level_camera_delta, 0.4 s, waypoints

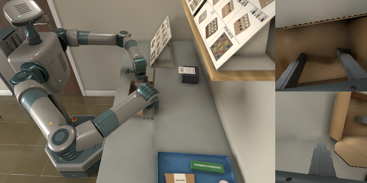R 31 714 577, 6 93 36, 12 -36 92, 0. L -13 831 833, 2 100 0, 14 0 99, 79. Base. Camera 845, -3 69 72, 100 5 0

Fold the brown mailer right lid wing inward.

R526492526501499501501 L499513500500500500501 B500500500
